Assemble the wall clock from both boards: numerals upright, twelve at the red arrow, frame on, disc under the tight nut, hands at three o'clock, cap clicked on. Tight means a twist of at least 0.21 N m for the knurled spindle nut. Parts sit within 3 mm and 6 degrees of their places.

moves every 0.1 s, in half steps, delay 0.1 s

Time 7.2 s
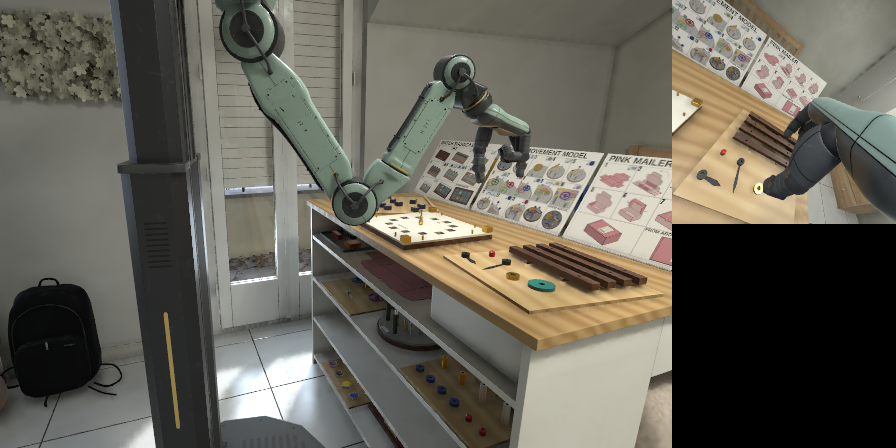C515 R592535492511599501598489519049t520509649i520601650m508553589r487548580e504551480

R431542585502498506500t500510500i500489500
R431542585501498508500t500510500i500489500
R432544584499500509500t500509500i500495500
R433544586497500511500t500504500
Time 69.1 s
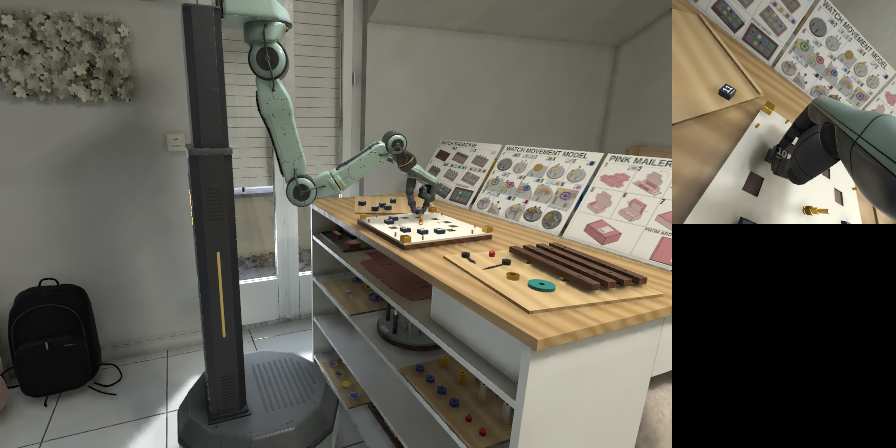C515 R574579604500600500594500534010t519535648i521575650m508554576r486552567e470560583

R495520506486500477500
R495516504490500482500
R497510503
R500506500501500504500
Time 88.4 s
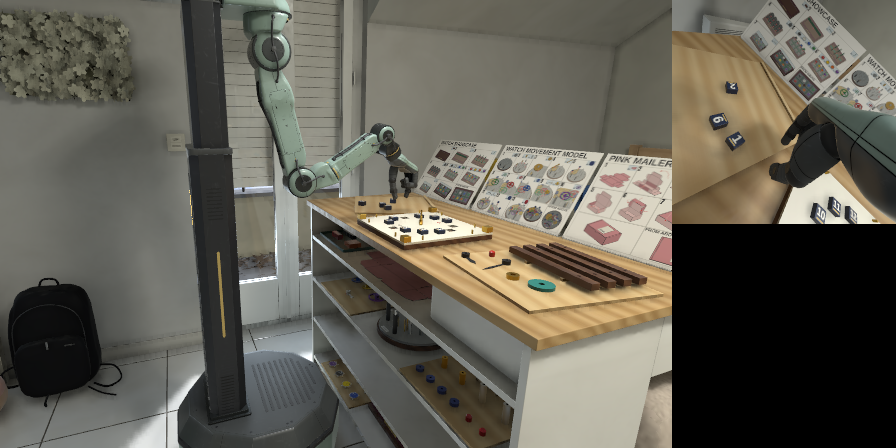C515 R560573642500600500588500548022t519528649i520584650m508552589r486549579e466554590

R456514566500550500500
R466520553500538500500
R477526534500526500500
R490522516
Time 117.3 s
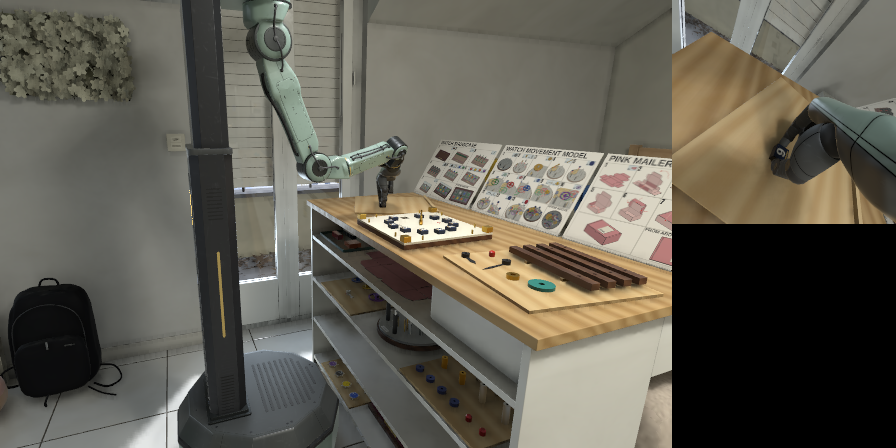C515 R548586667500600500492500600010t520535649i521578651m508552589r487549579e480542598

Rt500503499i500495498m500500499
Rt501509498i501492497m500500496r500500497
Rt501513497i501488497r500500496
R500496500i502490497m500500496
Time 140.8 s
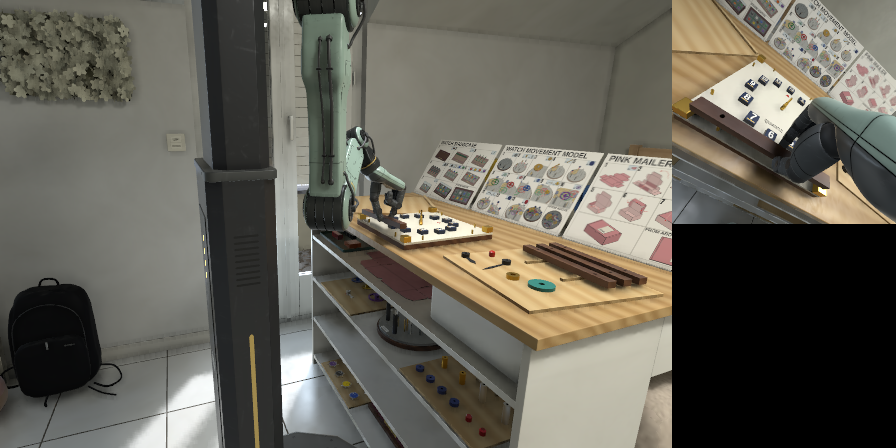C515 R539576559500600500594500535006t520538648i521574650m508554576r487551567e496549466

hold
R501502496501498497500
R500506494t502516495
R498508494
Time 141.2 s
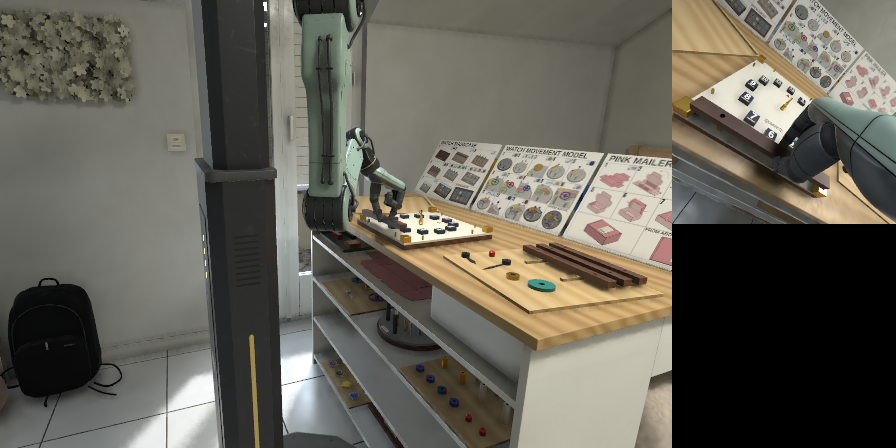C515 R539576558501600500593499536007t520538648i521574650m508554576r487551567e495549464

R499508498
R500510500
R501512502
R501508502502496499500
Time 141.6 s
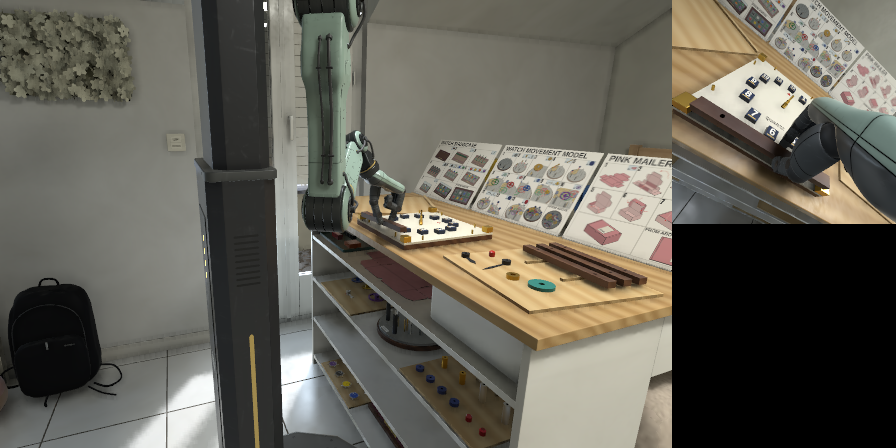C515 R538579558501600500593499536007t520538648i521573650m508554576r487551567e495549463

R500504500502494499500
R498504501500502500500
R498504501500510500500
R501504502500504500500
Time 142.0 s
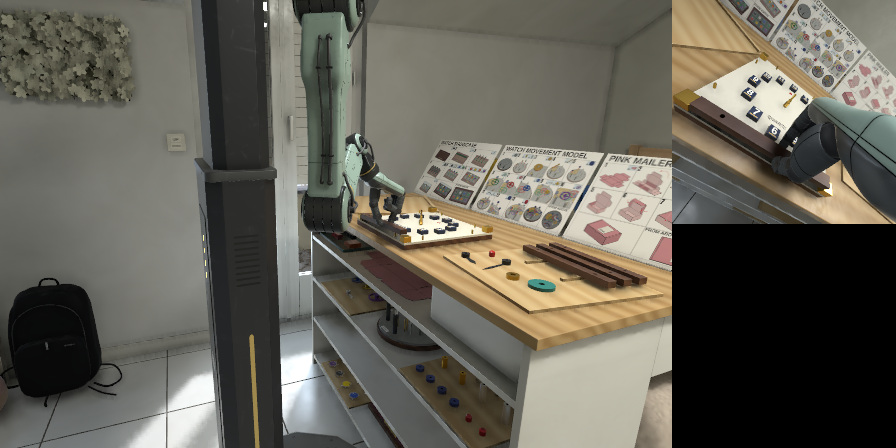C515 R538580559501600500594499534007t520538648i521573650m508554576r487551567e495549463

R500504500502496499500
R501508497504496501500
R501510497505500503500t502512497i502487496
R501512497505500503500t500504499i500496499
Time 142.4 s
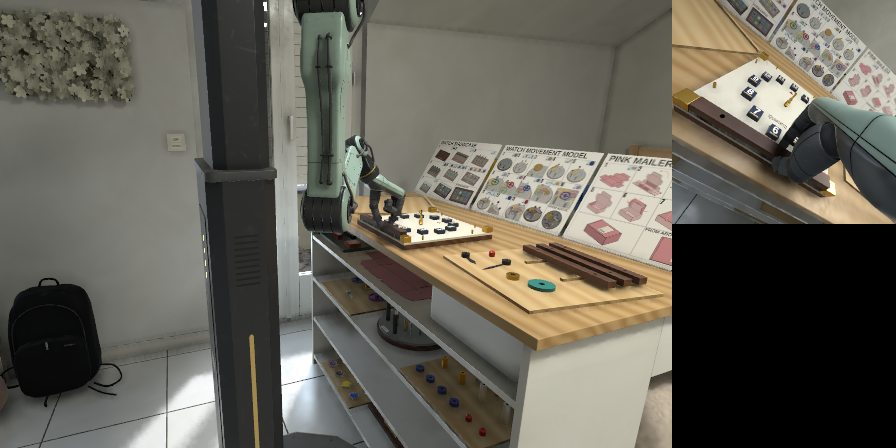C515 R539581558500600503593499536007t520538648i521573650m508554576r487551567e495549461

R499512498505500503500t499500500i500501500
R499508498t500499500
R500504500i500501500
Rt500499500
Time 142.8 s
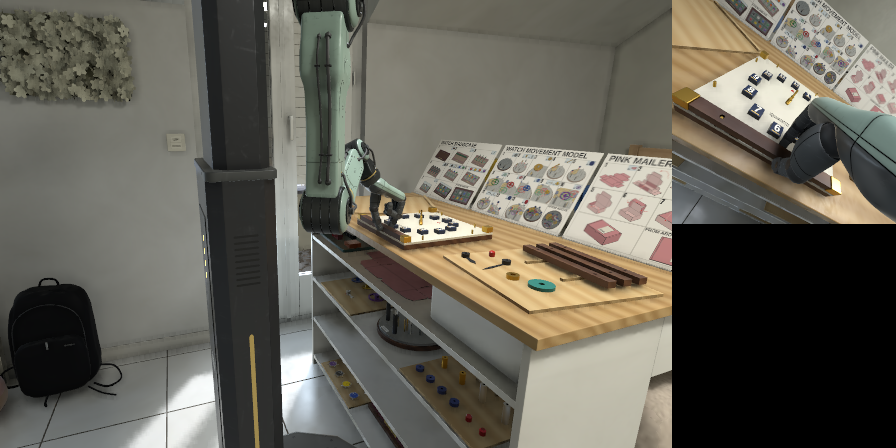C515 R538583558499600505593499536010t519536648i521575650m508554576r487551567e494549459

R500502500t500497500i499503500
Rt500493500i499508500m500499503r500499504
Ri499509500m500499504r500497507
Rt500497500i499509500m500499509r500498509
R500500500i499507500m500500506r500499507
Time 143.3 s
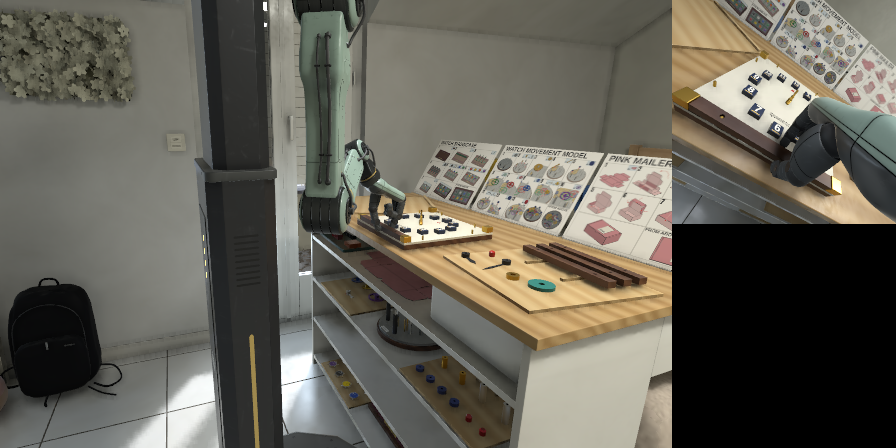C515 R538583558499600505593499536019t519530648i520582650m508553580r487549573e494549459

R500484500496500499500m500502505r500500505
R502464499493500498500t500501500m500499506r500500503
R518454490493500498500i500497500
R536458474494502500500i500496500
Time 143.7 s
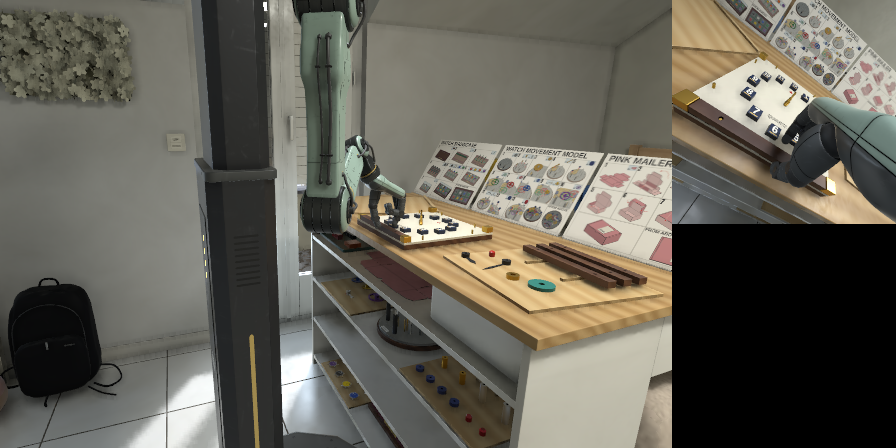C515 R539578558500600502593499536021t519530648i519587650m508553588r487549579e495549462

R561468455i500496500
R581478438500502500500i500499500
R588486432500502500500t500499500
R588494432499504498500t500501500i500497500
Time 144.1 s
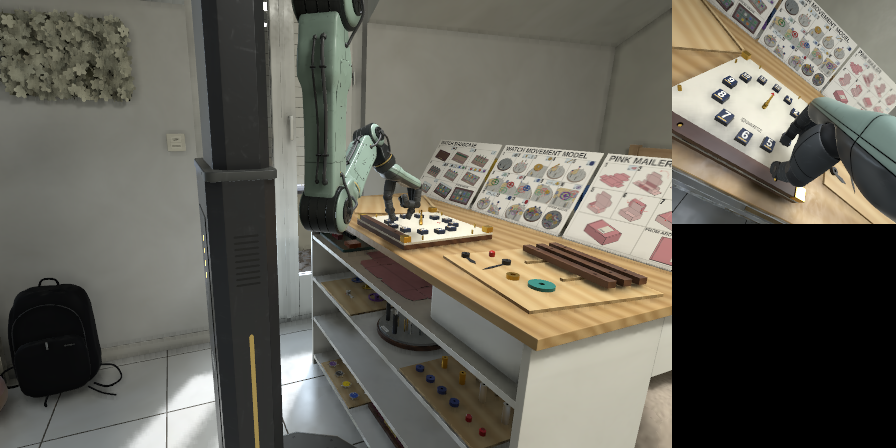C515 R554572547499600500594500535018t519531648i520584650m508552590r487549579e493549460

R588500434t501505499i501494499m500501499r500500499
R586502435499504498500t501511498i502489498m500500496r500500496
R584500435t500499500i500501500m499500500r500500501
R586500435i499504501
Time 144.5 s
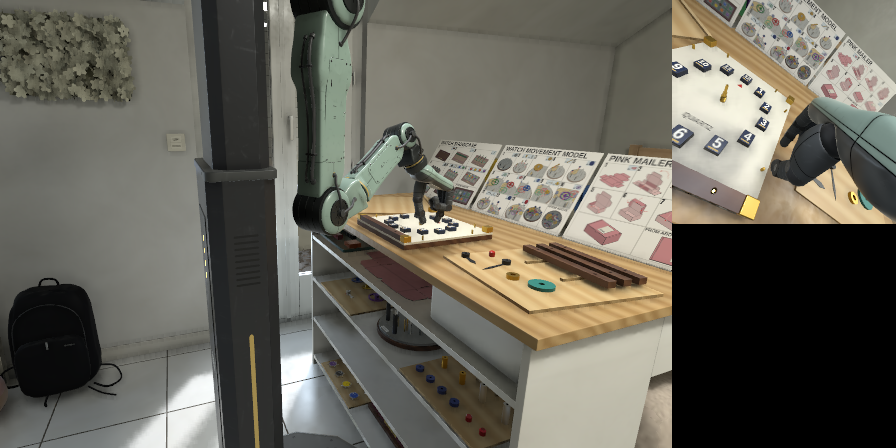C515 R573572532499600500595501533008t520537647i521576649m508552587r487549577e492549461

R590500434499504498500i499505501
R593500430
R595500430499504498500
R597500427
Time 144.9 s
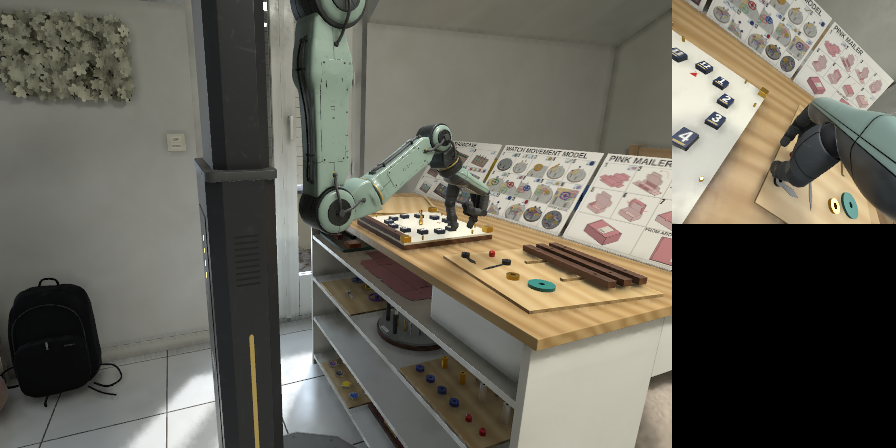C515 R593571518499600501595501531016t519531648i520581650m508552590r487549580e498549466

R598500427497504497500
R598500427
R598500427499504498500
R598500427
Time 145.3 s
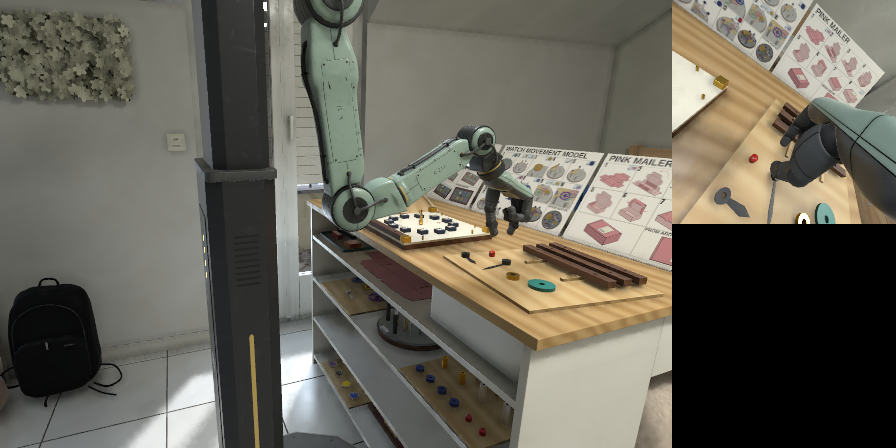C515 R614572501500600500596500529016t519531648i520581650m508552590r487549580e512547468

R597500427499504498500
R593508430
R586516435499504498500
R563522453
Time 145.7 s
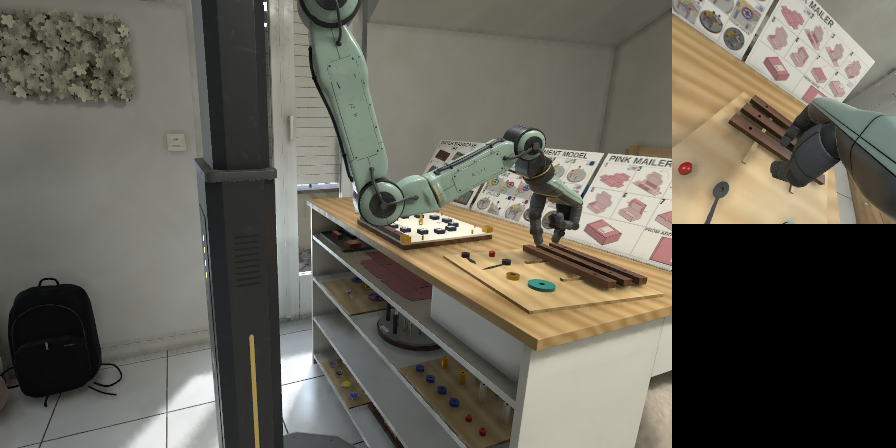C515 R635573486499600500596500527016t519531648i520581650m508552590r487549580e528543466

R536522474
R516518491
R504512499
R501506502
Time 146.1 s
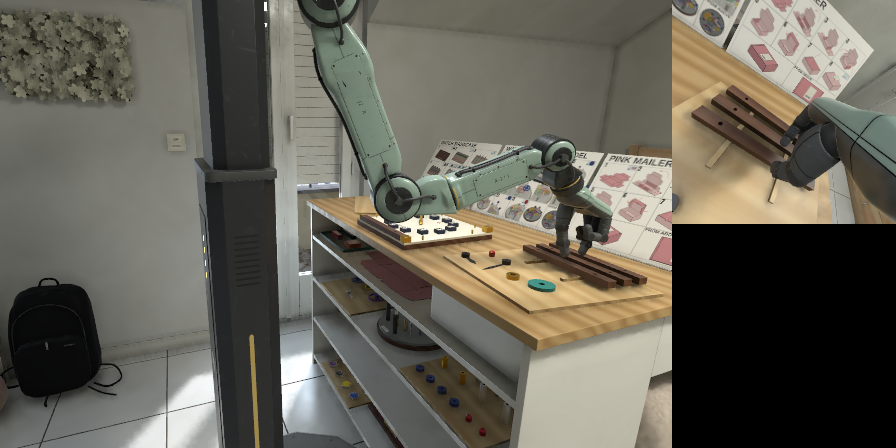C515 R642577480500600500597500526016t519531648i520581650m508552590r487549580e531542465

R499504503
hold
R500502500
hold
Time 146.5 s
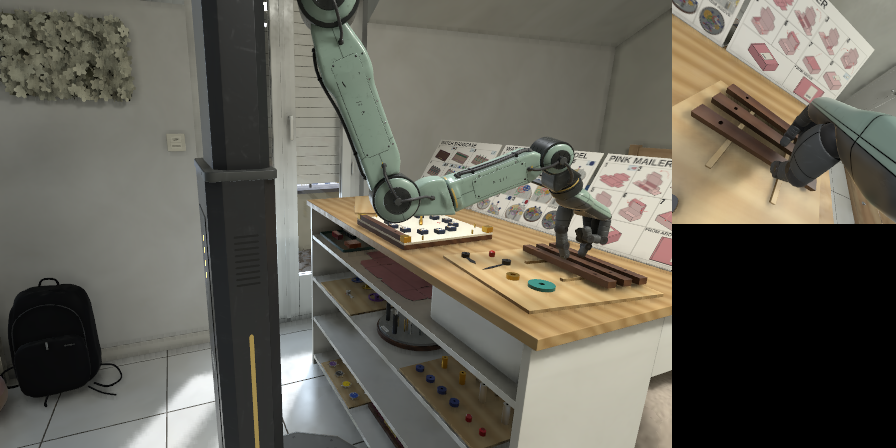C515 R642578480500600500597500526016t519531648i520581650m508552590r487549580e531542465

hold
R498514501
R498528501
R498532501
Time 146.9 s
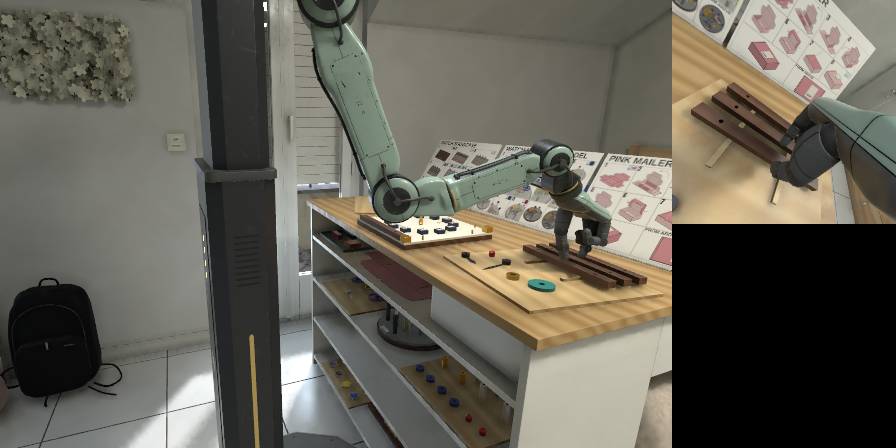C515 R642581480500600500597500526016t519531648i520581650m508552590r487549580e530543465

R500528500t500501500i500499500
R503518501t500504500i500496500
R504506501t500508500i500493500
R504500501t500504500i500496500
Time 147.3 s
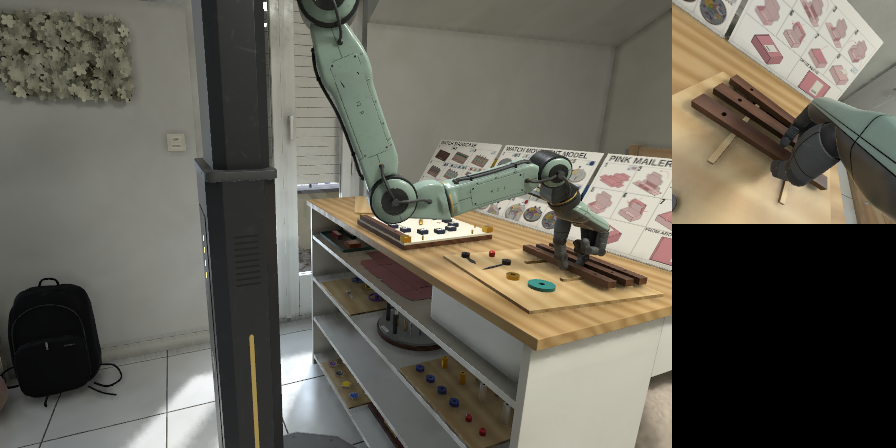C515 R642585480500600500597500526010t520535648i521577650m508552589r487549580e530543465

Rt500503500i500496500
Rt500501500
R500500500t501508498i502491498m500500498r500500497
Rt502515495i503485495m501500496r500500496
Rt502518494i503483494
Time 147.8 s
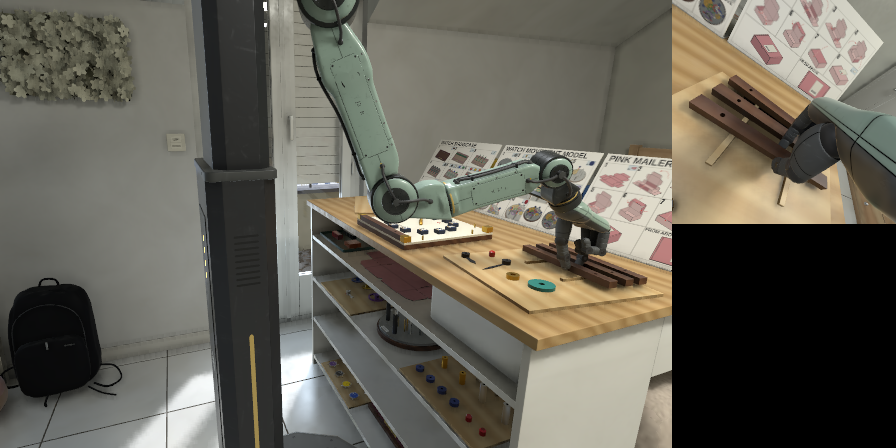C515 R643585480500600500597500526006t520538648i522574650m508552587r487549577e530543465

R500496500t501518495i502482494m500500496r500500497
R500478500i502483494m500500496r500500497
R499458503m500500496r500500497
R489450518498494501500m500500496r500500497
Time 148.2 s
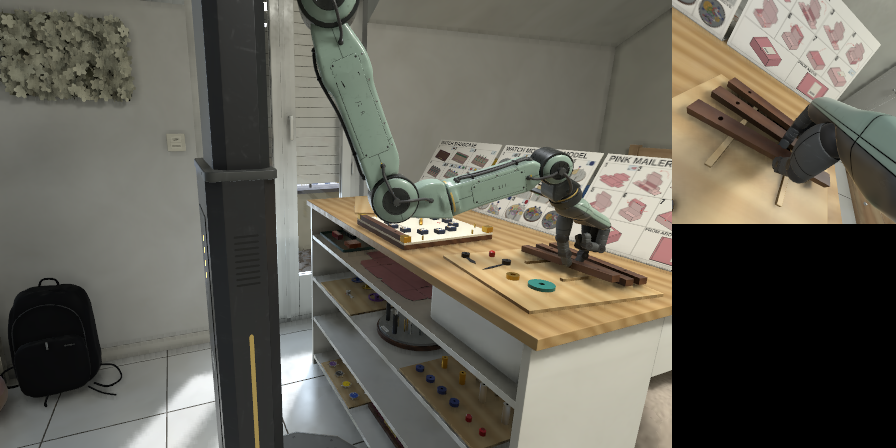C515 R643580481501600500597499526005t519538648i521574650m508552582r487549574e531543465

R477448539498486501500t503517494m500500496r500501497
R462454565501476502500
R448464588501470502500m500501497r500501497
R440476601501464502500
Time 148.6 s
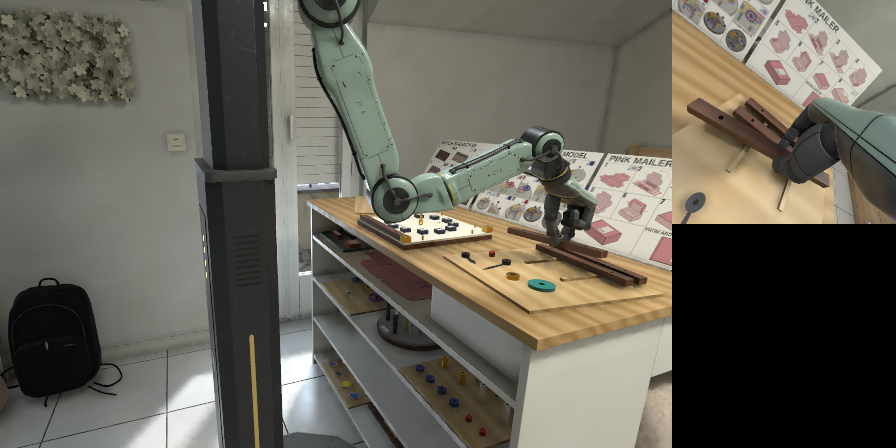C515 R635570494501600500591500541005t519538648i521574650m508553578r487550570e529543468

R438484604501462502500
R437488606501462502500m500501498r500501498
R437492606503462501500
R437490606503462501500
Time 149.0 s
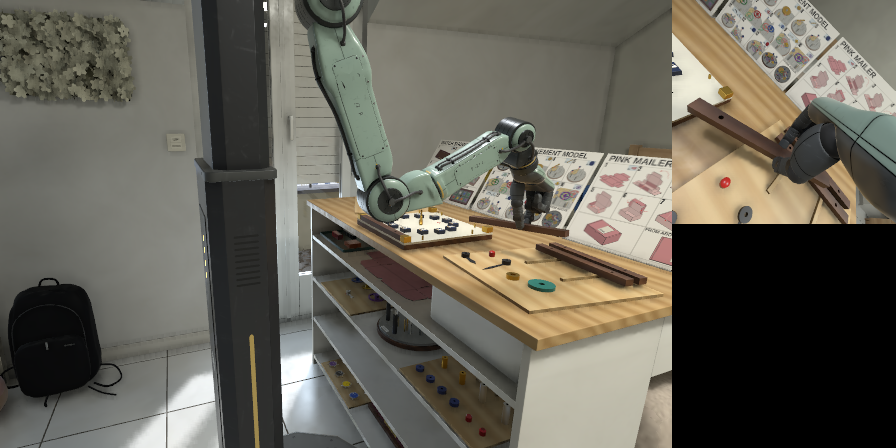C515 R621568516501600499576500565006t519538648i521574650m508554576r487551568e525544472

R437490606501462502500
R437488606501462502500
R437490606503462501500
R437492606503462501500
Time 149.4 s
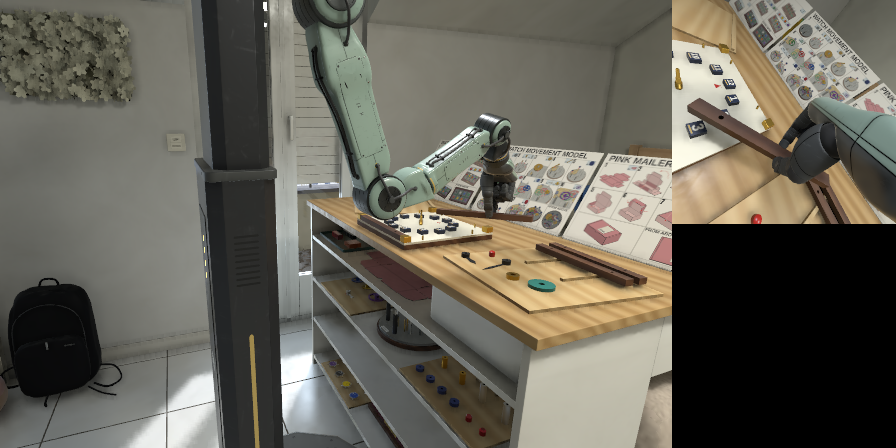C515 R607565539501600499555500583006t519538648i521574650m508554575r487551567e524544478

R437494606503462501500
R437496606503462501500
R437500606501462502500
R437500606501462502500
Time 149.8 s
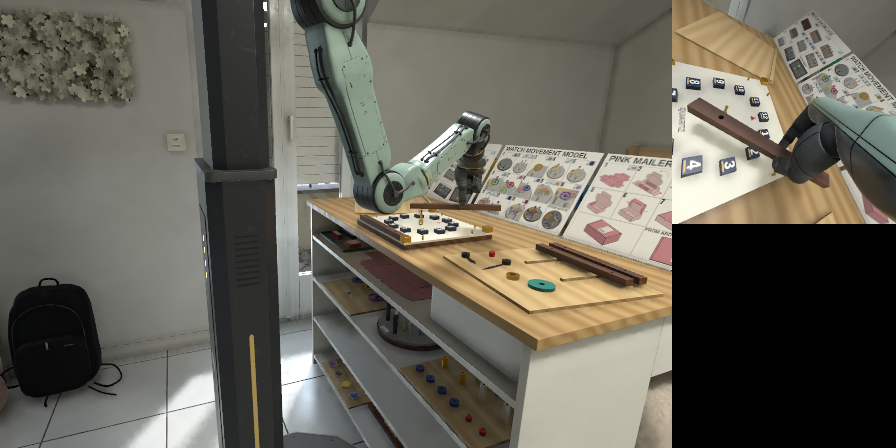C515 R594565562501600499529501596006t519538648i521574650m508554575r487551567e526542486

R437500606503462501500
R437500606503462501500
R437500606503462501500
R435498607503462501500
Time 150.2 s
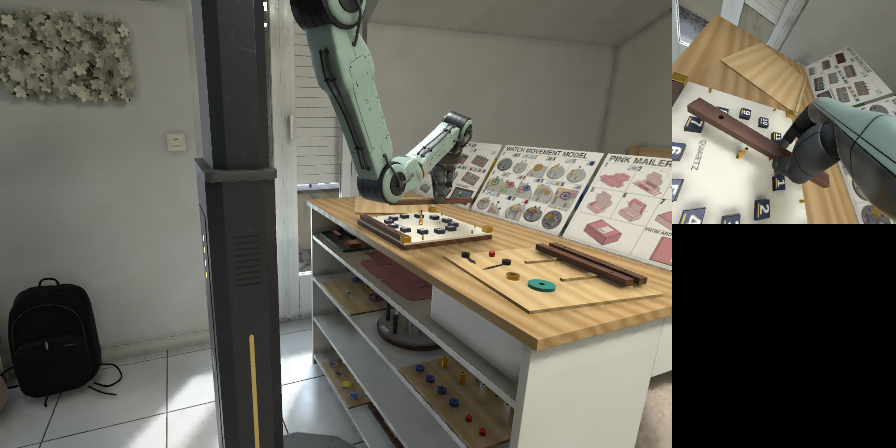C515 R580565585501600499501501600006t519538648i521574650m508554575r487551567e528537498

R435500607503462501500
R437500606503462501500
R442502600503464501500
R453514578503472501500
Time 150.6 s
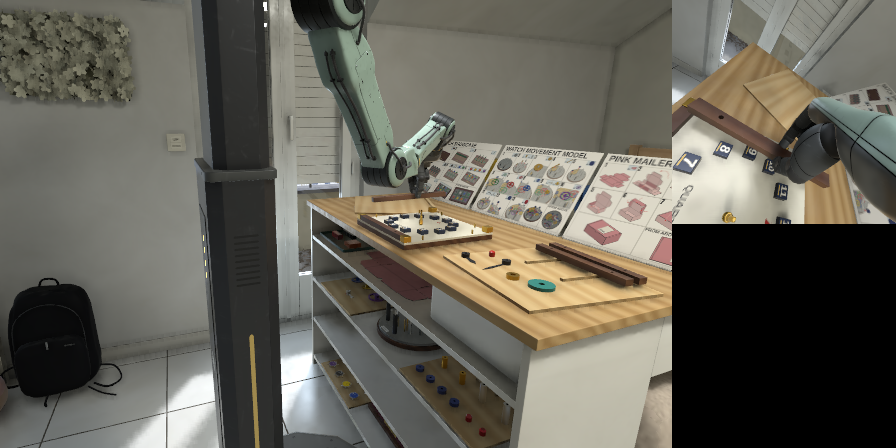C515 R566565608500600499473501596006t519538648i521574650m508554575r487551567e531529513

R470530551502482499500
R484542524502490499500
R494544506
R500530500
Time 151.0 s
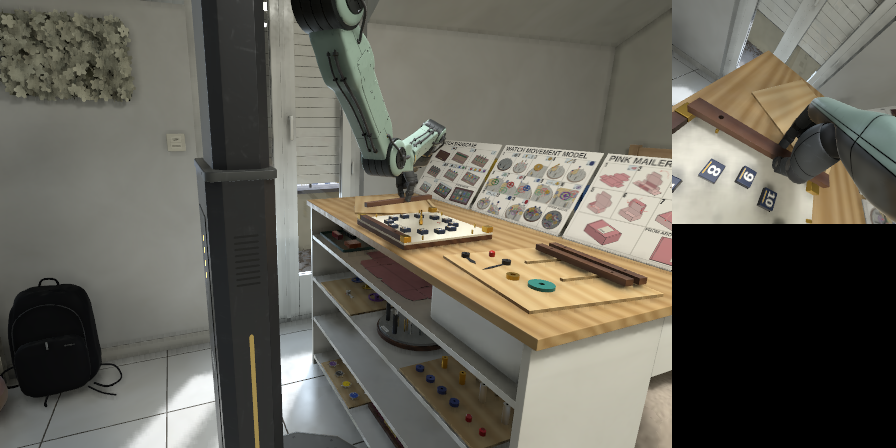C515 R562573615500600499465501593006t519538648i521574650m508554575r487551567e531527517

R500516500
hold
R500504500
hold
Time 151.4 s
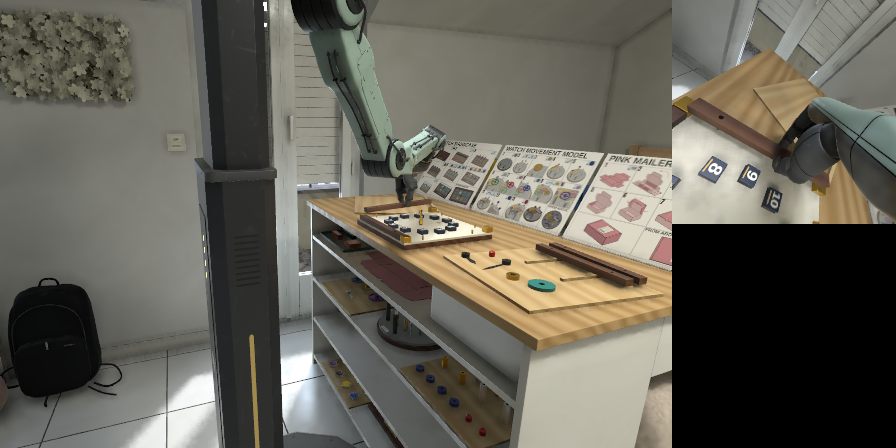C515 R562575615500600500465500594006t519538648i521574650m508554575r487551567e530527517

hold
hold
R502502499503502501500
R502506499t504517495r500501500
R502508499
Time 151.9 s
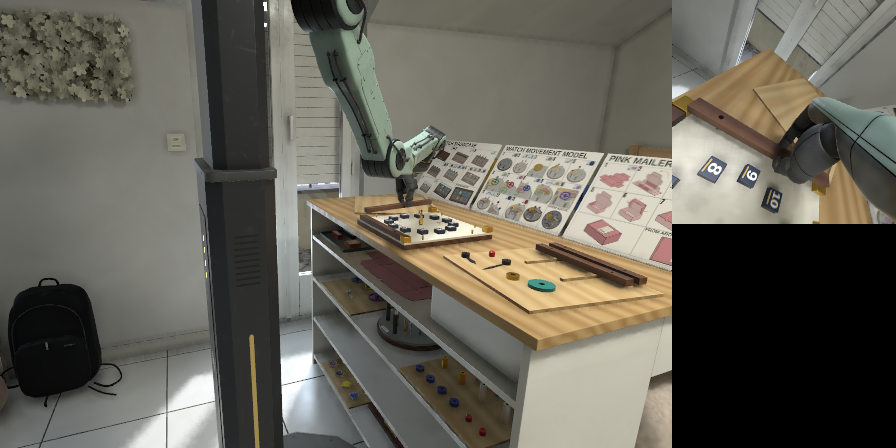C515 R563576615500600501465499594006t519538648i521574650m508554575r487551567e530527516

R502508499
R500510500
R498510501
R497508499501498502500
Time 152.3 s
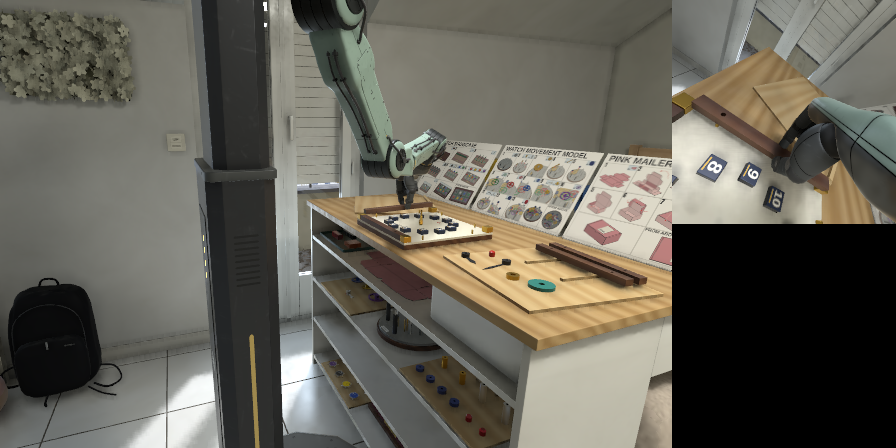C515 R563578615500600501466499594006t521538648i521573650m508554575r487552567e530527516

R497504499501496502500
R500504500500502500500
R500504500500508500500
R499504498500504500500
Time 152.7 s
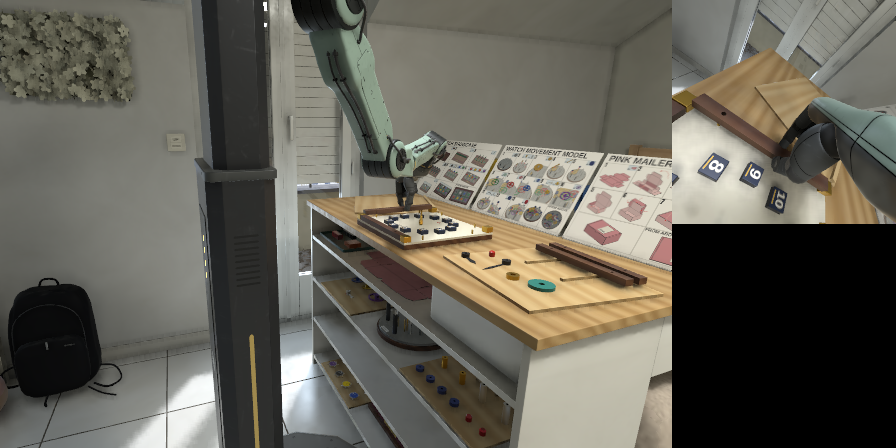C515 R563579615499600501466499594006t521538648i521573650m508554575r487552567e530528516

R499506498500496500500
R500510500499496503500
R502514499497500505500t501513497i502487496
R502520499497502505500t500504499i501496499
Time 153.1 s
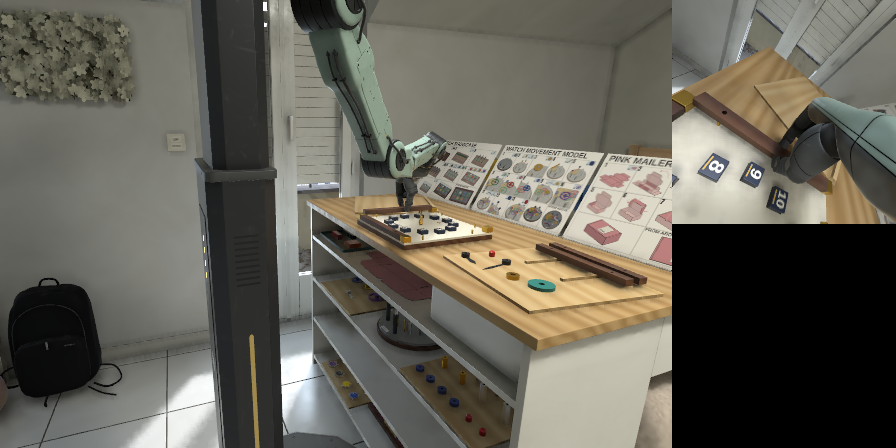C515 R562580615498600501465498594006t521538648i521573649m508554575r487552567e531527517

R502524499497500505500t499500500i500501500
R502516499t500499500
R502506499i500501500
Rt500499500
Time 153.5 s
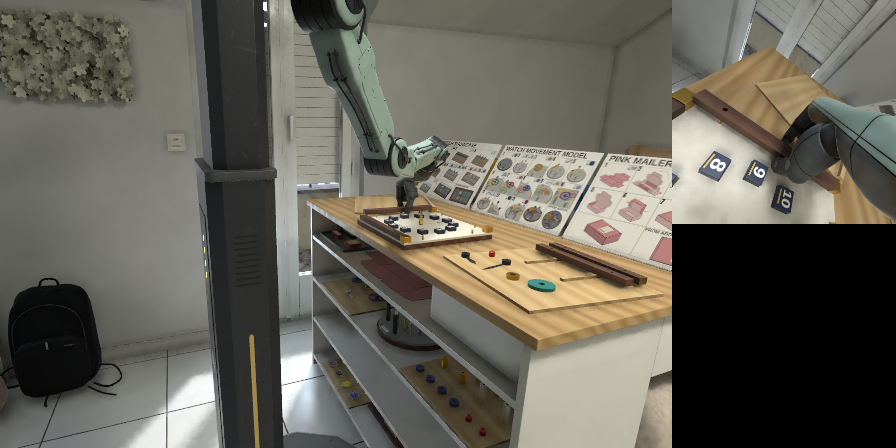C515 R563583615495600500466499594009t521536648i521575650m508554575r487552567e532526517

Rt500497500i499503500
Rt500494500i499506500m500498503r500498503
Rt499495500i499506500m500499505r500497507
Rm500499509r500497508
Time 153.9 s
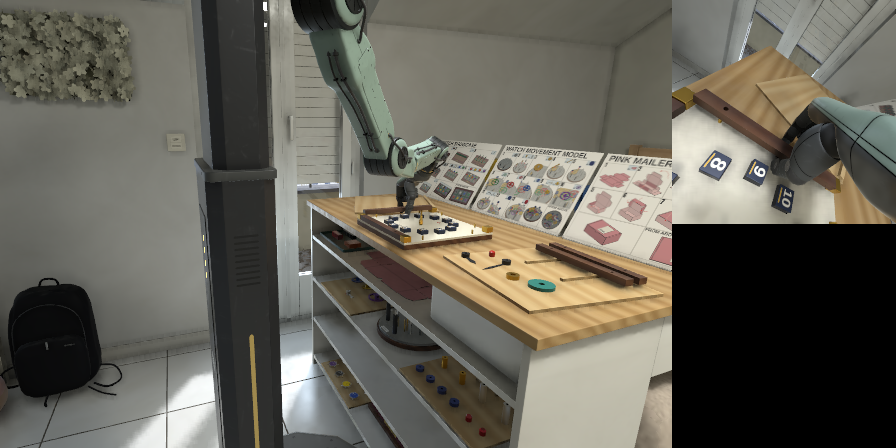C515 R563583615495600500466499594015t521532648i520580650m508553577r487550569e532526517

R500500500t499498500m500499509r500499507
Rm500500505r500500505
Rm500500503
R500500500498500501500m499500503r500500502
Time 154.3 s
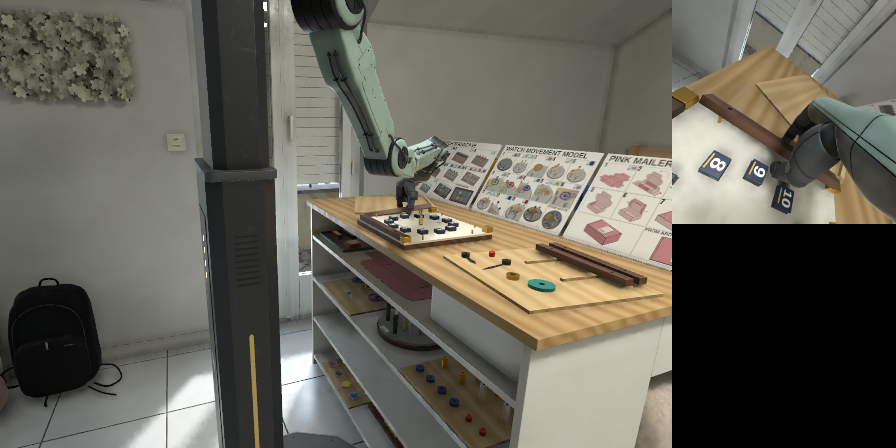C515 R563583615495600500466499594018t520530648i520583650m508552586r487549578e532526517

R501498502495502497500t499499501
R499496503490502495500m500501502
R497496503487502492500
R495496504484504490500
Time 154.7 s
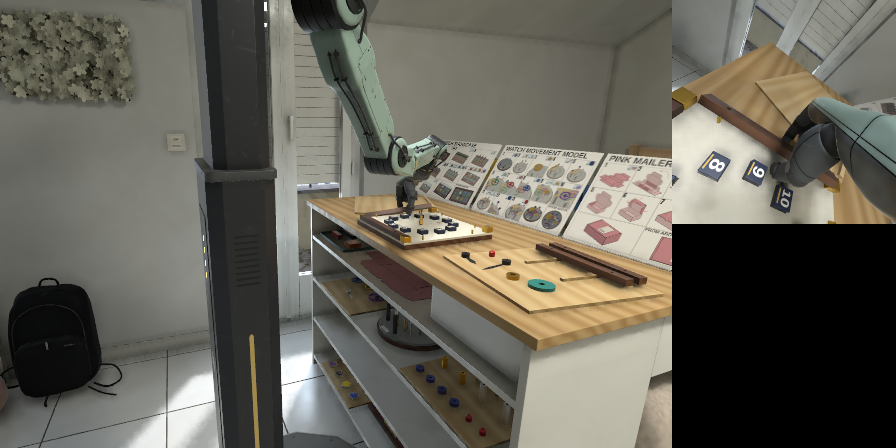C515 R563583615498600494467505594019t519529649i520583650m508552589r487549579e531524520

R495494504482504491500
R497494505482504491500
R497494505480504490500
R497494505479504488500
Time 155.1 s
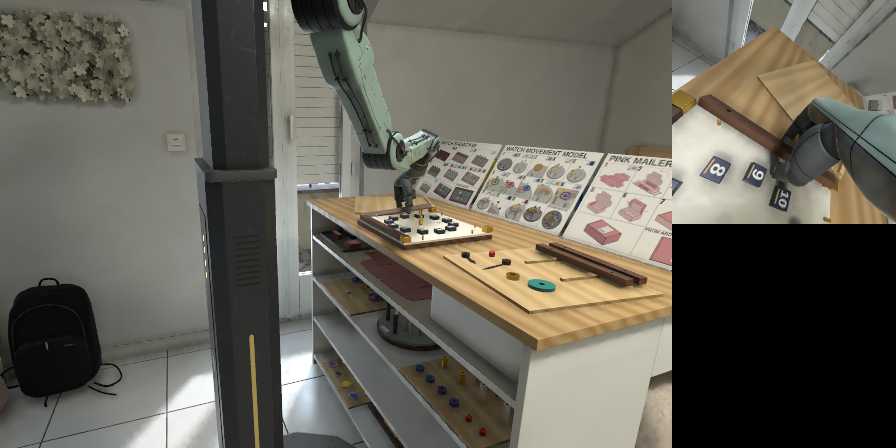C515 R562582615504598481471519594019t519529649i520583650m508553589r487549579e530520526

R495494506482504489500
R495496506482504489500
R495496506482502489500
R495496506484502490500
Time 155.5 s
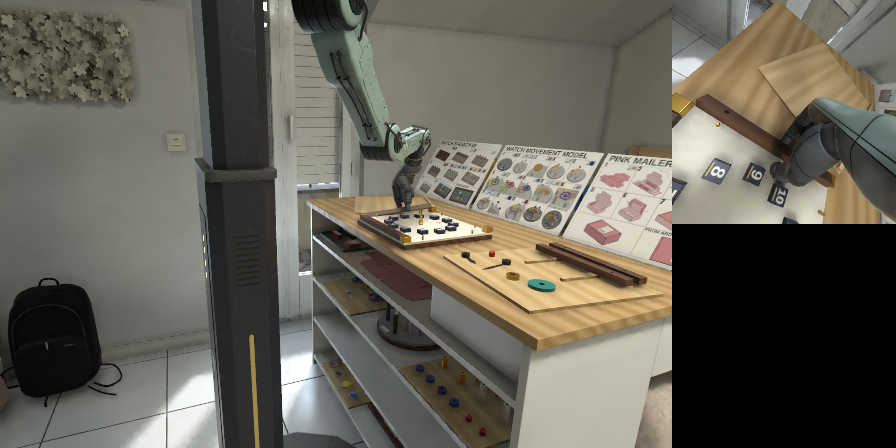C515 R562581616512594467476535590019t519529649i520583650m508553589r487549579e529515533

R495496506487502492500
R499498503490502495500
R498498501495502497500
R499498498497500499500
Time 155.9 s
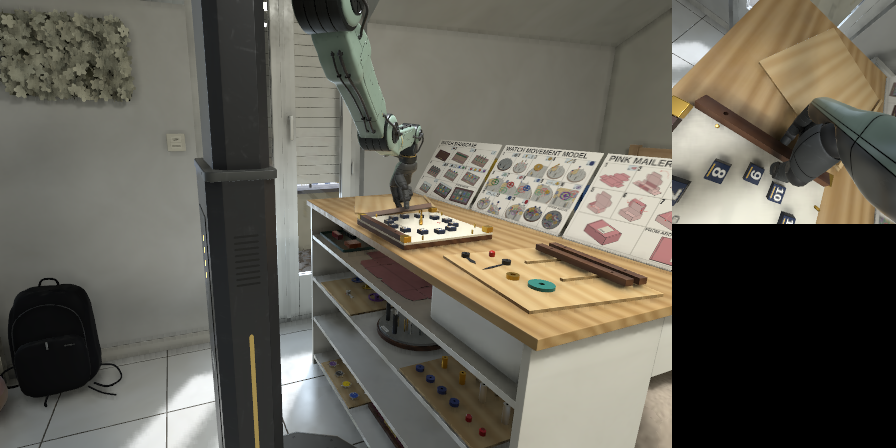C515 R561580616515589458479545587019t519529649i520583650m508553589r487549579e528510537

hold
hold
R500500500
Rt501502499i499500500
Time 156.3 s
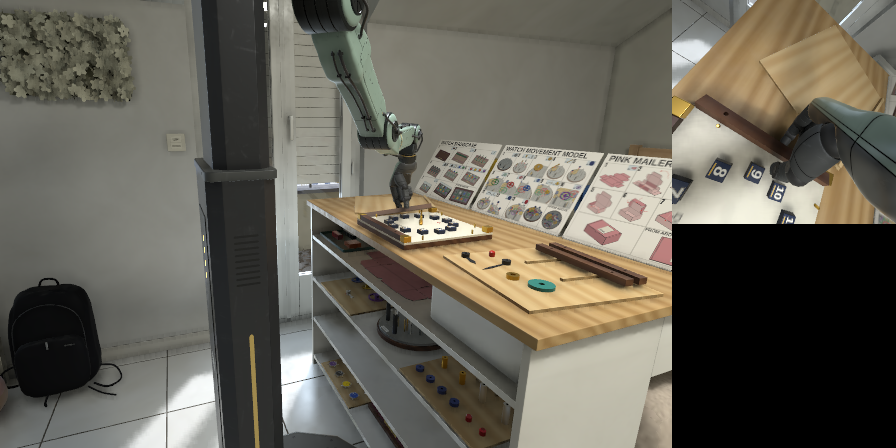C515 R561580616516589457479545587019t519529649i520583650m508553589r487549579e528510537

Rt501506499i501496500m500500499
R501502502t501511498i501491498m500500497r500500497
R499502503t501515496i502486496m500500496r500500496
R499502504t501512497m500500496
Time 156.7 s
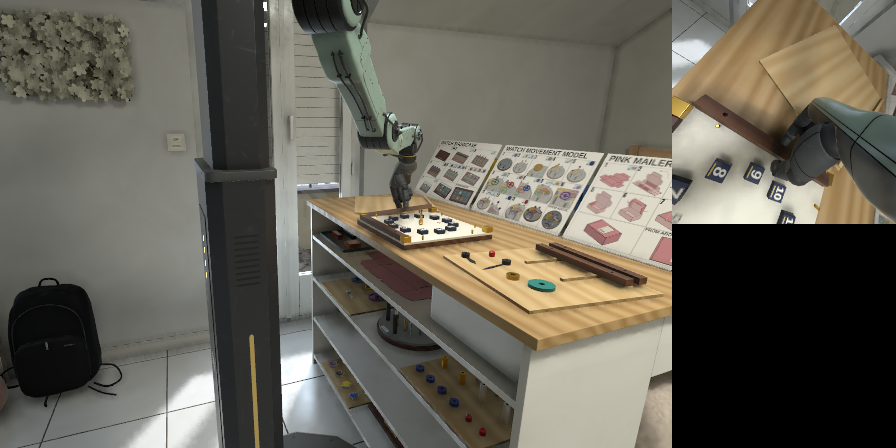C515 R561580616516589457479545587008t520537648i521577649m508553587r487549578e528510538

R499502504i501494499m500500496r500500497
R499502503t499498501i499503502m500500496r500500497
R499504503t499497501i499505502r500501497
R499504504t499499501i499502501m499500500r500501499
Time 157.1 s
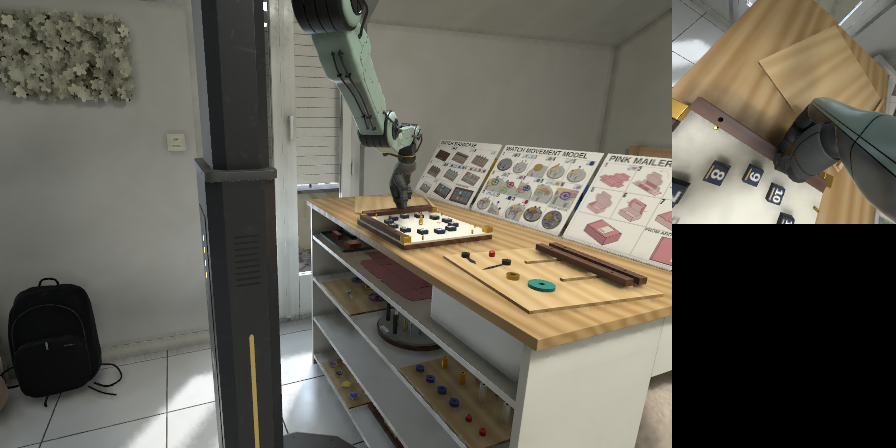C515 R561580617516589457479545587001t520542646i521572648m508553582r487549573e528509539

Rm500500501r500501501
R501504502i500499500m500500502
Rt500503500i500499500r500500501
Ri500499500
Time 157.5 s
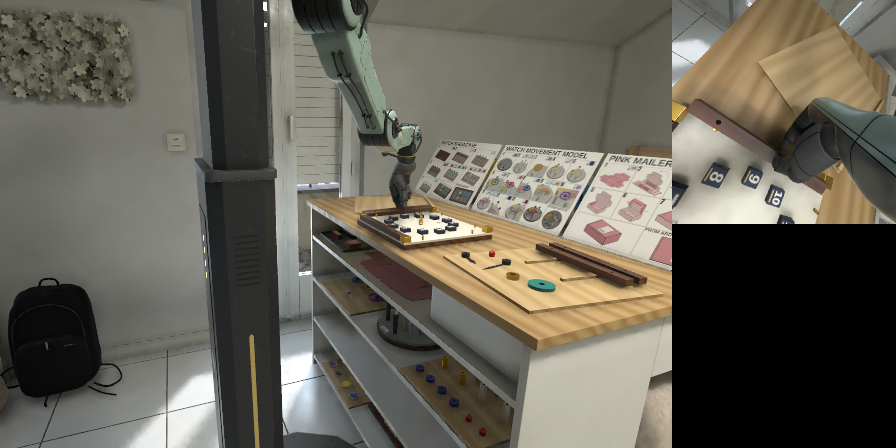C515 R561580618516589457479545587004t520539648i521573649m508553583r487550574e528508539

hold
hold
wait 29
R501502497
R501500497
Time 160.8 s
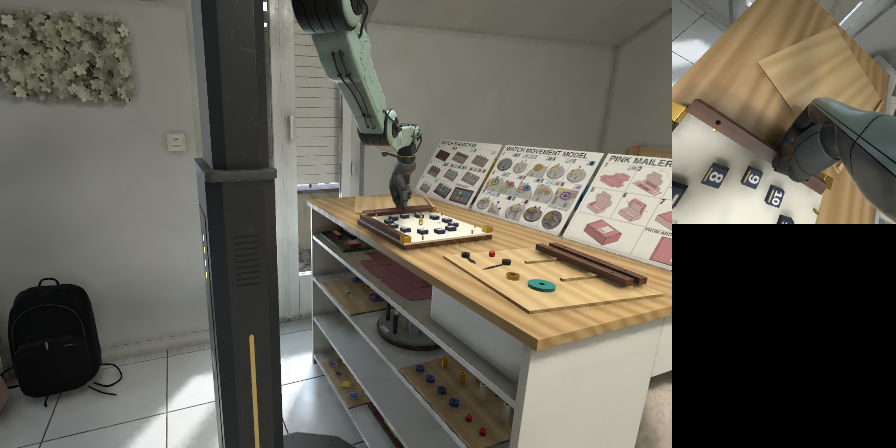C515 R561580618516589457479545587004t520539648i521572649m508553583r487550574e528508539

R501500497t500502499m500500501r500499501
R503500495t500497500i500503501m500500503r500499504
R503498495t499494501i499505501r500499505
R501498496t499494501i499505501m500500503r500500504
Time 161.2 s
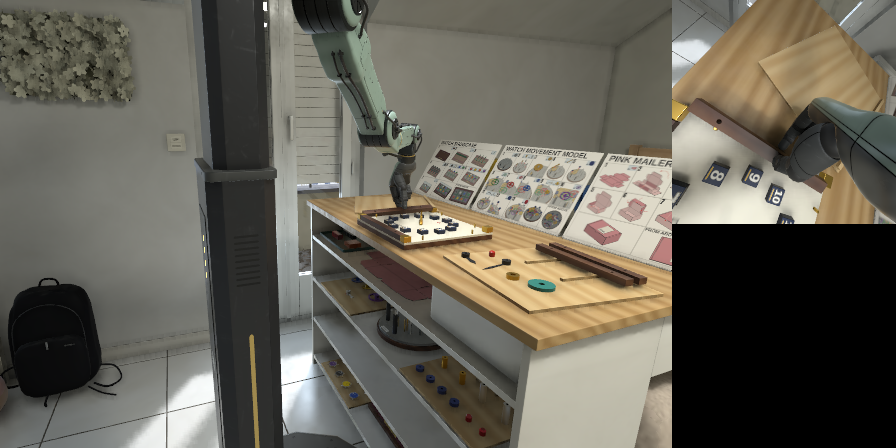C515 R561580617516589457479545587005t520539648i521574649m508552585r487549577e528509538

R501498496t500495501i499504501m500500503
R500498494r500500501
Rt500498500i500502500m499500502
hold
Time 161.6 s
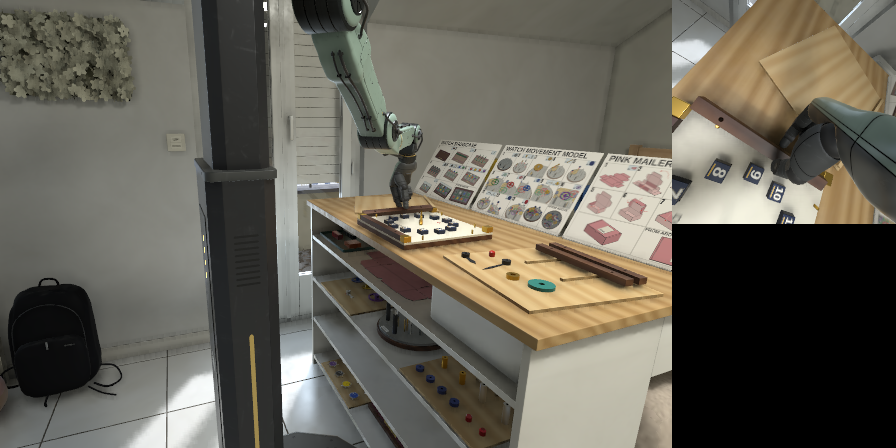C515 R561580616516589458479545587013t520533649i520579650m508552588r487549579e528511537

Rm500500501
hold
hold
R502498499507500502500
R503498497514500504500
